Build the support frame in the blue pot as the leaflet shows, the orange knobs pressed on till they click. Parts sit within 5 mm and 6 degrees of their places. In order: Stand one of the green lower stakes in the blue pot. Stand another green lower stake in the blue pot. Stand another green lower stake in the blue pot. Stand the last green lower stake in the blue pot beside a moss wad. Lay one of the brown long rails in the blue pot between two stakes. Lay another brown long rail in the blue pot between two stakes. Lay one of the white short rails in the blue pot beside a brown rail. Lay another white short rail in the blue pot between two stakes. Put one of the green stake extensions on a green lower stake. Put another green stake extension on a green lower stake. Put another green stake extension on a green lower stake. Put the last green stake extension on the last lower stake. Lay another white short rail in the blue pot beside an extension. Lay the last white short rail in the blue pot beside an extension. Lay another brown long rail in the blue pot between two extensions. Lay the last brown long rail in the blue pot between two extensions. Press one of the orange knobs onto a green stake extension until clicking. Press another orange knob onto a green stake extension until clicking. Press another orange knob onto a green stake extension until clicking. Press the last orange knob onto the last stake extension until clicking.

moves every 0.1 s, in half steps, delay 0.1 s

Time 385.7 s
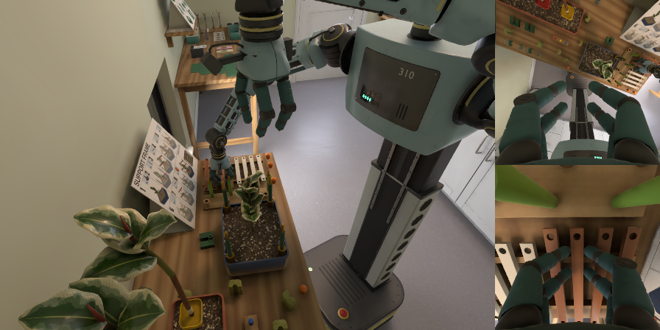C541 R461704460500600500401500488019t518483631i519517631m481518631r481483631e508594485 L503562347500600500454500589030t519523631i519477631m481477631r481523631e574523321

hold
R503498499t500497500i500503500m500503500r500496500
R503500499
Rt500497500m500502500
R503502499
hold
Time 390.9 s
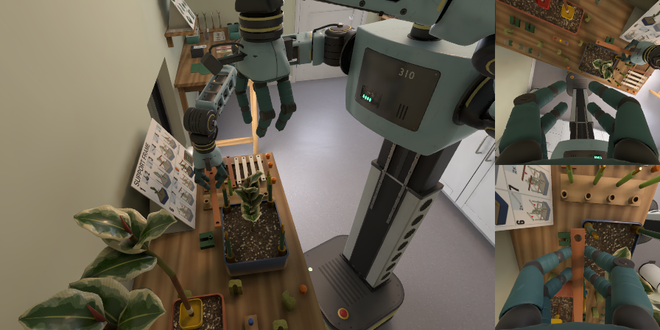C541 R464647398500600500599500517012t518487630i519514631m481514631r481487631e496573465 L503562347500600500454500589030t519523631i519477631m481477631r481523631e574523321

hold
R505500498
hold
hold
R521504502498500499500
R538512504497502501500
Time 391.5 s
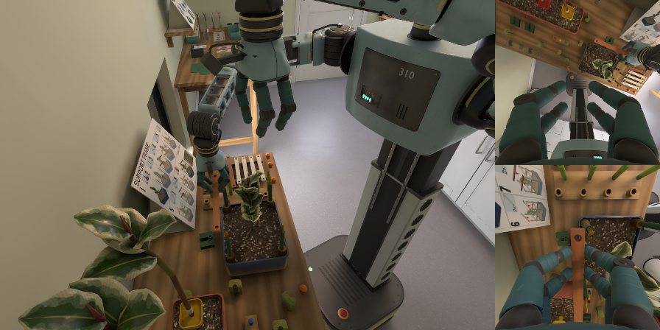C541 R466648397500600500599500512012t518487630i519514631m481514631r481487631e496574464 L503562347500600500454500589030t519523631i519477631m481477631r481523631e574523321

R540516505
R529516504
R517512502498500499500
hold
hold
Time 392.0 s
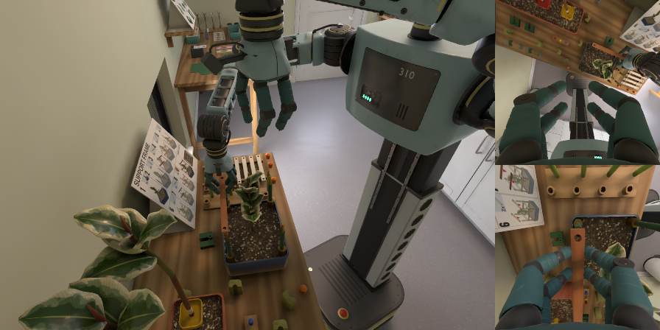C541 R471651397500600499599500511012t518487630i519514631m481514631r481487631e497575467 L503562347500600500454500589030t519523631i519477631m481477631r481523631e574523321

hold
hold
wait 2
R503500499
R503504499
R503506499
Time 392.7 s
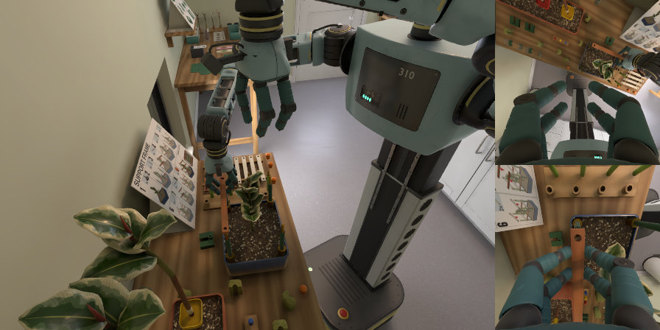C541 R471652397500600499599500511012t518487630i519514631m481514631r481487631e497575467 L503562347500600500454500589030t519523631i519477631m481477631r481523631e574523321

R503510499
R502510501
R504512502
R502512501
R503512499
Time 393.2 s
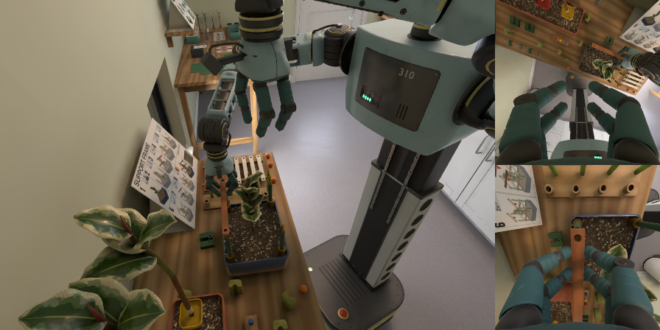C541 R472654397500600499599500511012t518487630i519514631m481514631r481487631e497576467 L503562347500600500454500589030t519523631i519477631m481477631r481523631e574523321

R503512499
R503512499
R504514500
R504514500
R504514500
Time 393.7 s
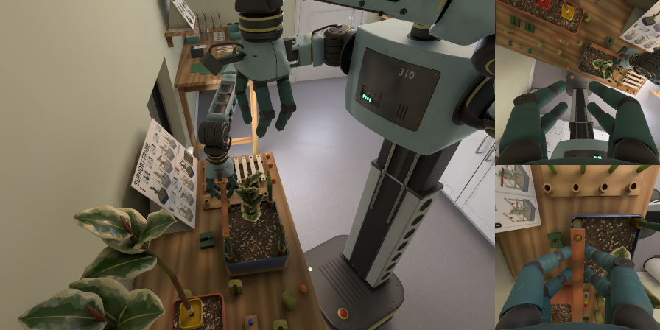C541 R471657397500600499599500511012t518487630i519514631m481514631r481487631e497578466 L503562347500600500454500589030t519523631i519477631m481477631r481523631e574523321

R503512499
R502512501
R502512501
R502512501
R503512499
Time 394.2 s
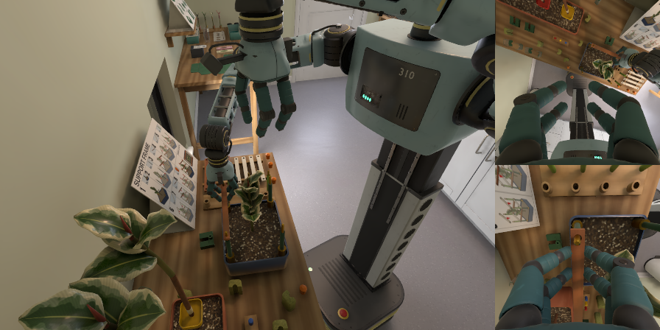C541 R471660397500600499599500511012t518487630i519514631m481514631r481487631e497579466 L503562347500600500454500589030t519523631i519477631m481477631r481523631e574523321

R503512499
R503512499
R503510499
R502506501t500516493m500468480
hold
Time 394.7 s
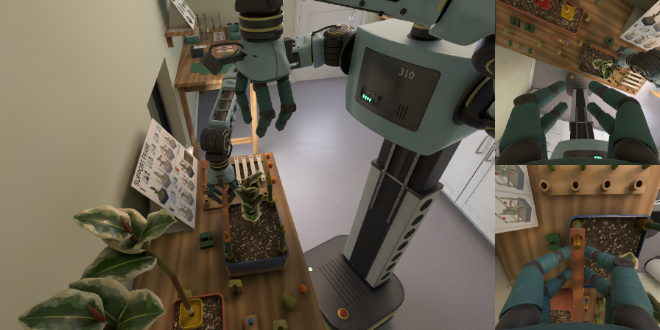C541 R472662397500600499599500511012t518487630i519514631m481514631r481487631e497580465 L503562347500600500454500589030t519523631i519477631m481477631r481523631e574523321

R503498499
hold
hold
R502498501
hold
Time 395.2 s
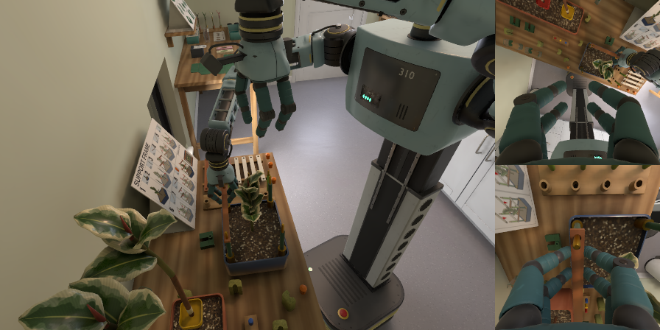C541 R472662397500600499599500511012t518486630i519514630m481514631r481486631e497580465 L503562347500600500454500589030t519523631i519477631m481477631r481523631e574523321

hold
Ri500471483m500470482r500528484
Rt500508497i500485494m500485493r500515494
Rt500499500i500501500m500501500r500499500
R503496499t500498500i500502500m500502500r500498500
Rt500496500i500504500m500504500r500496500
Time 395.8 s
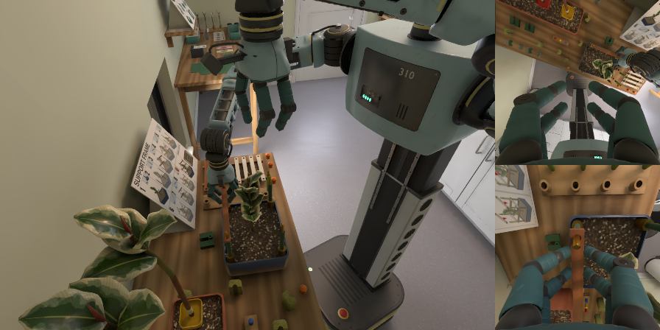C541 R472662397500600499599500511013t518485630i519515631m481515631r481485631e497580465 L503562347500600500454500589030t519523631i519477631m481477631r481523631e574523321

R502496501t500496500i500504500m500504500r500496500
R502490501t500497500m500503500
R502470501m500503500r500497500
R503446504t500499500i500502500
R502432519
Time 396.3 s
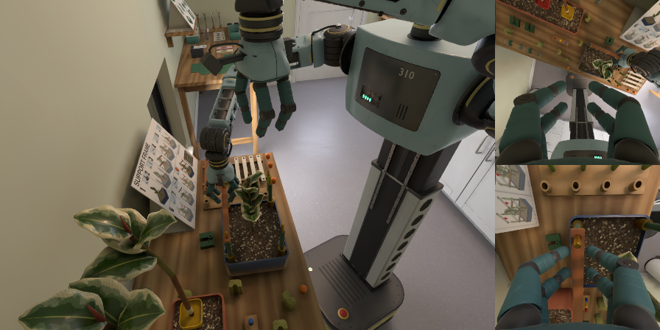C541 R471661397500600499599500511023t518481630i519520631m481520631r481481631e497580465 L503562347500600500454500589030t519523631i519477631m481477631r481523631e574523321

R500430538t500499501
R497442571
R494460600
R489490627
R487516644
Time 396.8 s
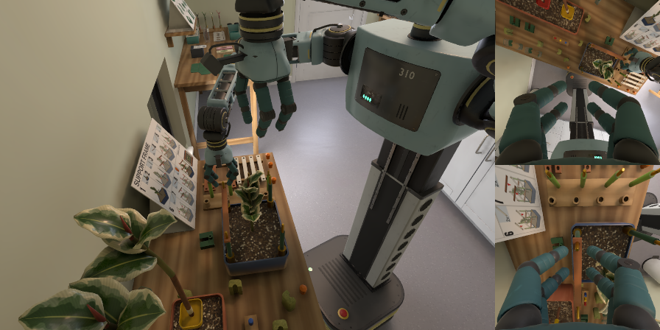C541 R471649406500600498599500511025t518479631i519521631m481521631r481479631e499574476 L503562347500600500454500589030t519523631i519477631m481477631r481523631e574523321

R484544649
R482564648
R483580642
R485588638
R486592637
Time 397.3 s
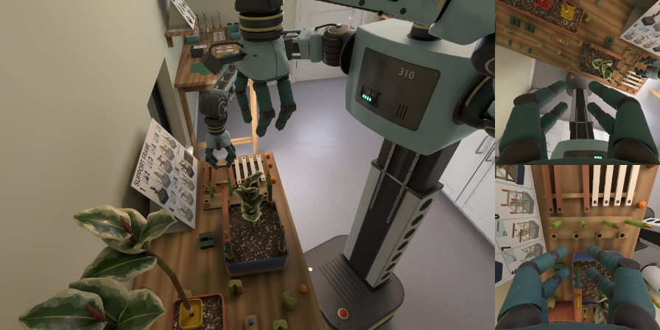C541 R467657435500600498599500511025t518479631i519521631m481521631r481479631e508575495 L503562347500600500454500589030t519523631i519477631m481477631r481523631e574523321

R490590639
R491588639504500502500
R495586641e518508518
R498582643
R499574641
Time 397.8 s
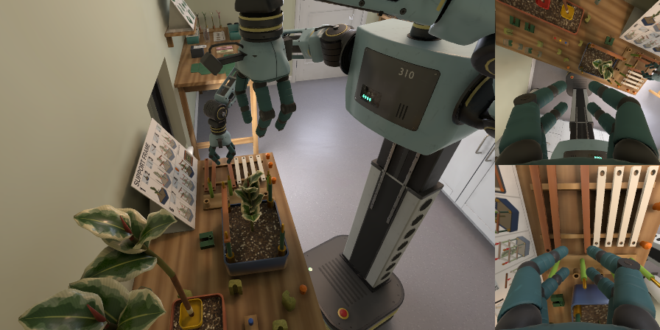C541 R465676463501600499599499511025t518479631i519521631m481521631r481479631e515578502 L503562347500600500454500589030t519523631i519477631m481477631r481523631e574523321

R502562627
R503550607
R505534577
R504520549
R502510526
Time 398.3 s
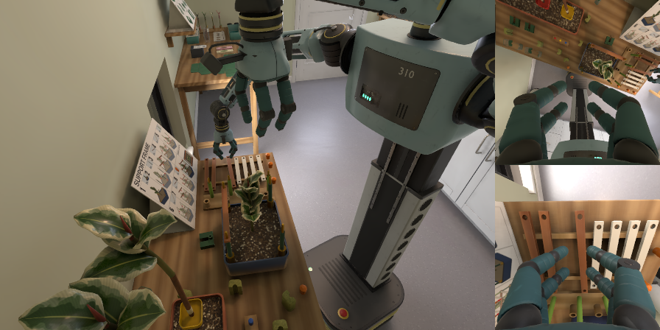C541 R464689487500600499599500511025t518479631i519521631m481521631r481479631e517580504 L503562347500600500454500589030t519523631i519477631m481477631r481523631e574523321

hold
R503500504
hold
hold
R504526502500492500500
R504552505503486499500
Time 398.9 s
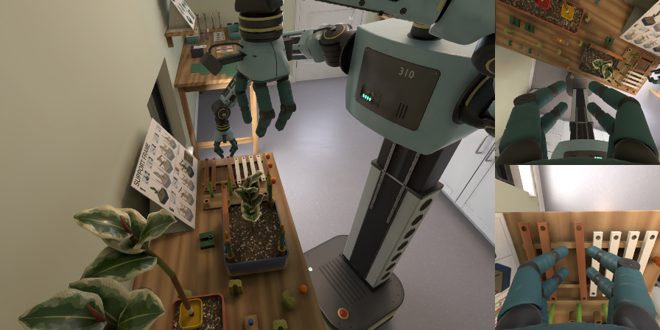C541 R465690491500600500599500511025t518479631i519521631m481521631r481479631e517580504 L503562347500600500454500589030t519523631i519477631m481477631r481523631e574523321

R504572505503486499500
R501572503
R500556500
R496538498499498502500
hold
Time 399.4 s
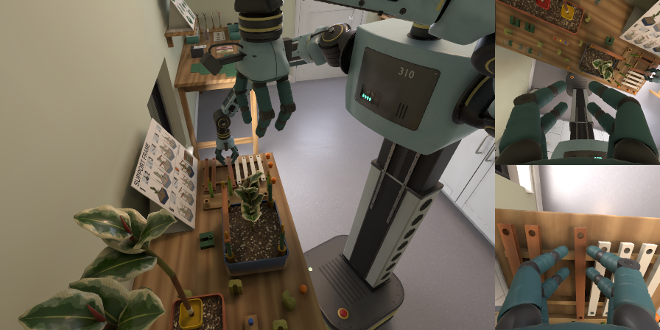C541 R464702492501600500598499518025t518479631i519521631m481521631r481479631e514589497 L503562347500600500454500589030t519523631i519477631m481477631r481523631e574523321

hold
hold
R503500499
hold
R503498499
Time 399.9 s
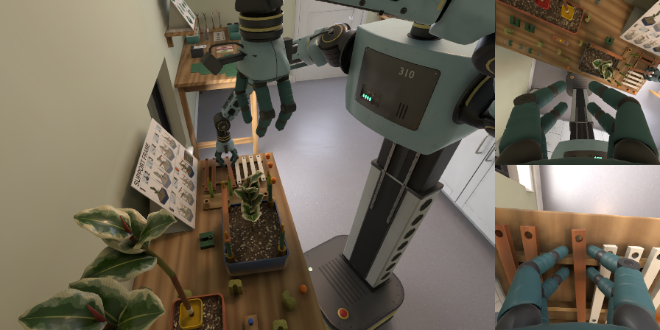C541 R464705491500600500598500518025t518479631i519521631m481521631r481479631e514591495 L503562347500600500454500589030t519523631i519477631m481477631r481523631e574523321

Rt500506500i500490500m500495500r500505500
R500496500
Rt500506500i500495500r500505500
Rt500501500m500495500r500505500
Rt500501499m500495500r500505500
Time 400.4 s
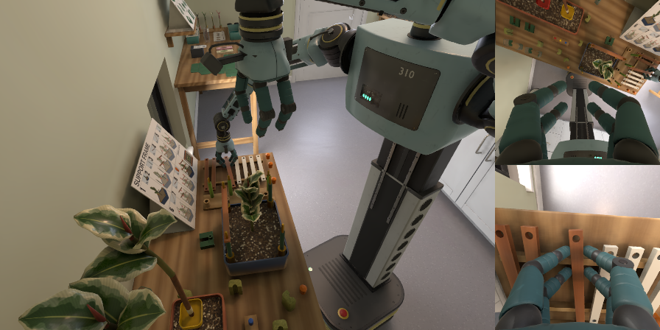C541 R464705492500600500598500519015t518484632i519515632m481517631r481484631e514591495 L503562347500600500454500589030t519523631i519477631m481477631r481523631e574523321

Rt500507498i500490497m500493498r500507498
Rt500515494i500479491m500482492r500518492
Rt500521490i500469483m500471484r500528484
Rt500522489i500468481m500470482r500530482
hold
R504486497t500520490i500468481
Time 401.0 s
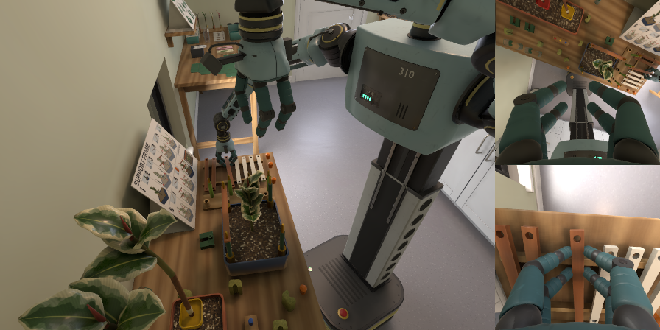C541 R464705492500600500598500518012t518486631i519514631m481515631r481487631e514591495 L503562347500600500454500589030t519523631i519477631m481477631r481523631e574523321

R503466499m500471483
R505442494500494500500
R509422487500480500500
R519406467500460500500
R529394443500436500500
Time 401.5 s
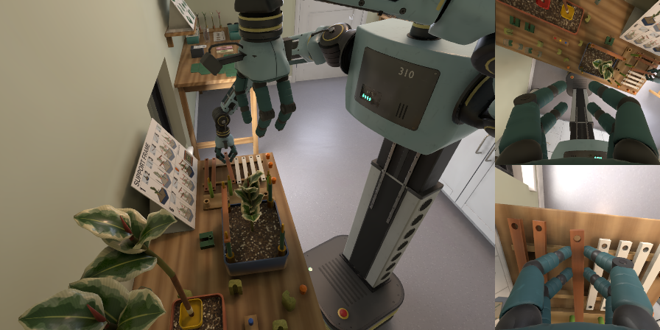C541 R464696490500600500597500524012t518486631i519514631m481515631r481487631e515586500 L503562347500600500454500589030t519523631i519477631m481477631r481523631e574523321

R539388419500420500500
R547386405501408498500
R554390395501406498500
R558396391501404498500
R562402388499406497500
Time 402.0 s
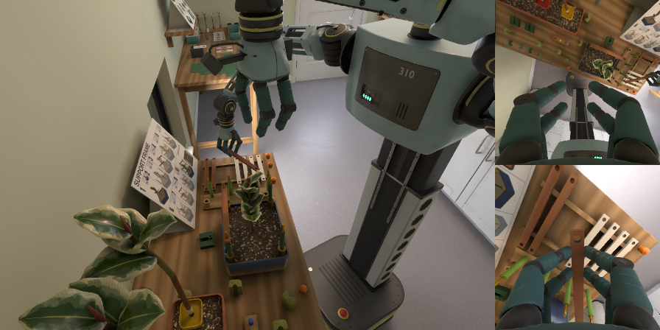C541 R472675474500600501570500572012t518486631i519514631m481515631r481487631e522575509 L503562347500600500454500589030t519523631i519477631m481477631r481523631e574523321

R566406385499406497500
R571410384499406497500
R576414382499406497500
R581420382499406497500
R588428381499406497500
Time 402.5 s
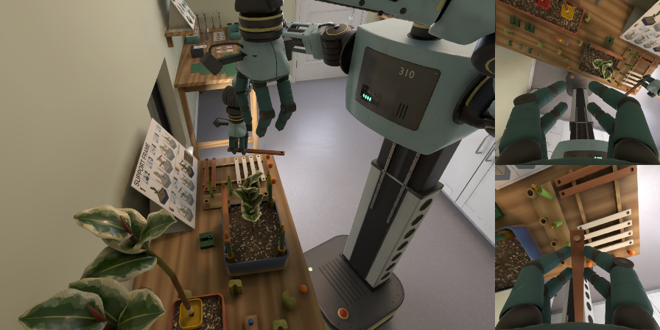C541 R485656451500600501513499599011t518486631i519514631m481515631r481487631e524572511 L503562347500600500454500589030t519523631i519477631m481477631r481523631e574523321

R594438382501406498500e449498458
R600446380500406500500
R604456380500406500500
R605464379499408497500
R602476375499408497500
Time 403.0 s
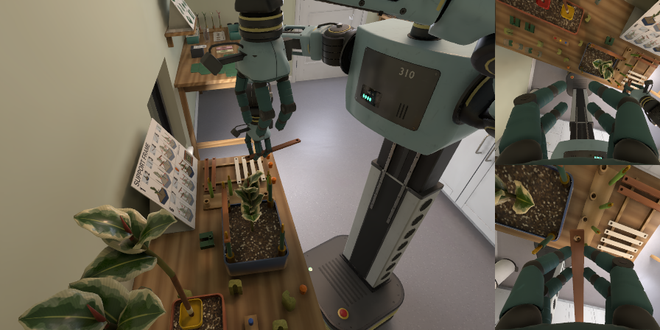C541 R503645428499600501450499587011t518486631i519514631m481515631r481487631e514572502 L503562347500600500454500589030t519523631i519477631m481477631r481523631e574523321

R596486370499410497500
R587498361499410497500
R573508353499410497500e440516328
R554516348499410497500
R533522344498414499500
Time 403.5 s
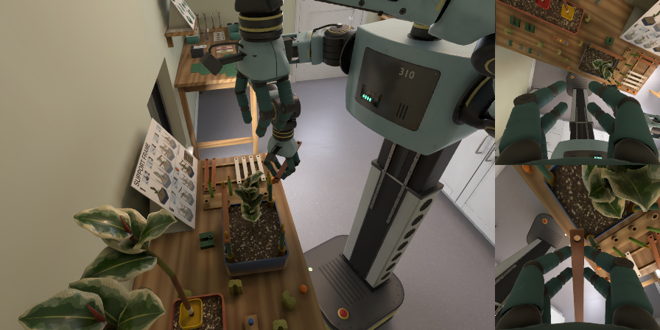C541 R519644401500600501409500541011t518486631i519514631m481515631r481487631e499575476 L503562347500600500454500589030t519523631i519477631m481477631r481523631e574523321

R514524354498422499500
R501522375498434499500
R495518405498450499500
R493512436498468499500t500519491m500470483
R494508463497482501500
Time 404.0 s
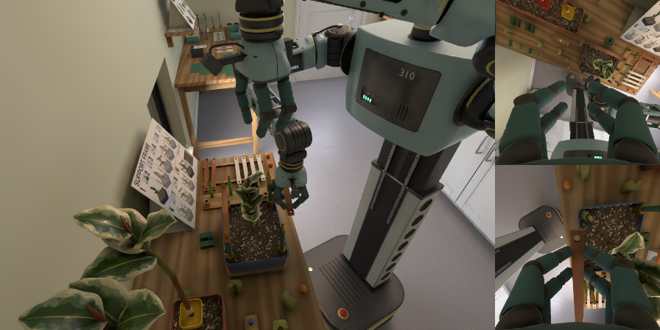C541 R521648375500600501400500495011t518486631i519514631m481515631r481487631e497578447 L503562347500600500454500589030t519523631i519477631m481477631r481523631e574523321

R496504482
R499502493497496501500
hold
hold
hold
hold
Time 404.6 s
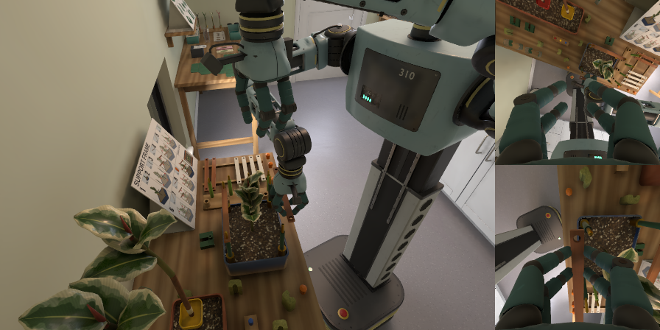C541 R520649372500600500401500489012t518486631i519514631m481514631r481487631e498578443 L503562347500600500454500589030t519523631i519477631m481477631r481523631e574523321

hold
hold
hold
R501500503
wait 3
R487504500
R470510498
R467516499
R476516499
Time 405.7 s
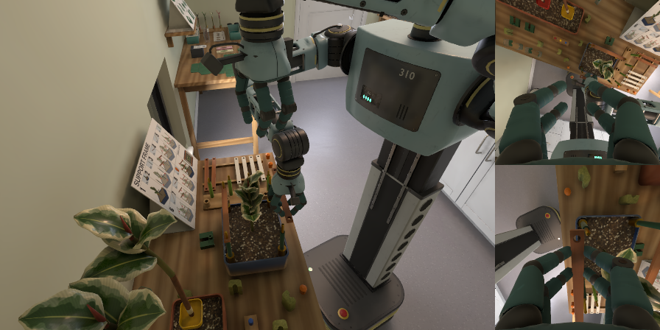C541 R518650372500600500401500489012t518486631i519514631m481514631r481487631e497579444 L503562347500600500454500589030t519523631i519477631m481477631r481523631e574523321

R491512500
R497506501
hold
R502500501
hold
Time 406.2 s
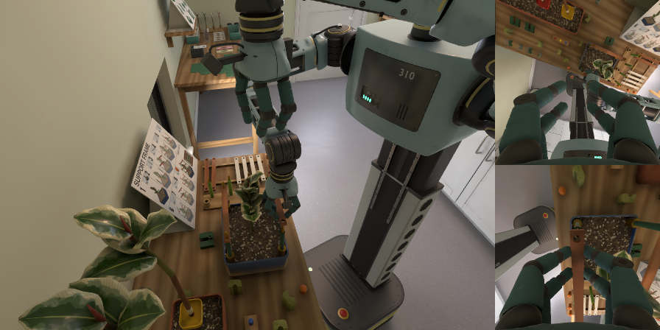C541 R515652372500600500401500489012t518486631i519514631m481514631r481487631e498580444 L503562347500600500454500589030t519523631i519477631m481477631r481523631e574523321

hold
R502500501
R503504499
R503506499
R503510499
R502510501
R502512501
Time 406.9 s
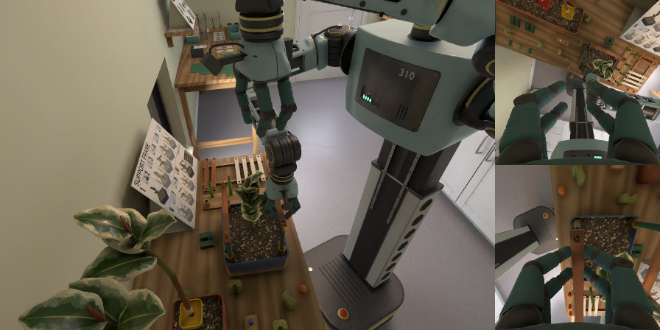C541 R515653371500600500401500489012t518486631i519514631m481514631r481487631e498580444 L503562347500600500454500589030t519523631i519477631m481477631r481523631e574523321

R502512501
R502514501t500518492i500467480m500470482
R502514501
R502514501
R502512501
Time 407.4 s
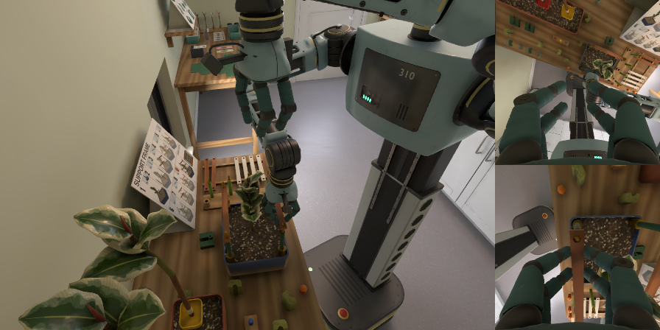C541 R515656371500600500401500489012t518486631i519514631m481514631r481487631e498581443 L503562347500600500454500589030t519523631i519477631m481477631r481523631e574523321

R502512501
R502512501
R502514501
R502514501
R502514501
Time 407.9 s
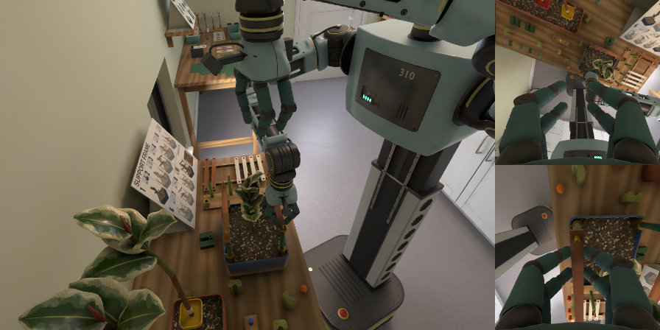C541 R515659371500600500401500489012t518486631i519514631m481514631r481487631e498583443 L503562347500600500454500589030t519523631i519477631m481477631r481523631e574523321

R504514502
R504514502
R502514501
R502512501
R502510501
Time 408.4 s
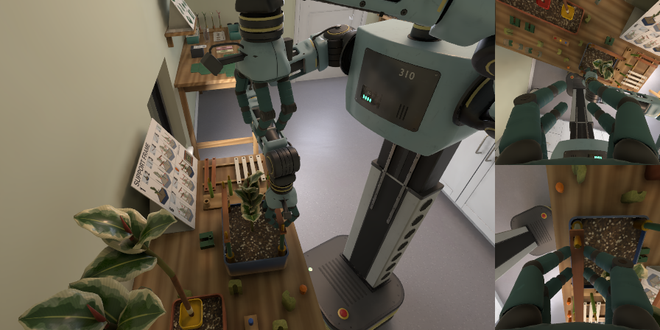C541 R515662371500600500401500489012t518486631i519514631m481514631r481487631e499584443 L503562347500600500454500589030t519523631i519477631m481477631r481523631e574523321

Ri500468481
R502498501
hold
hold
hold
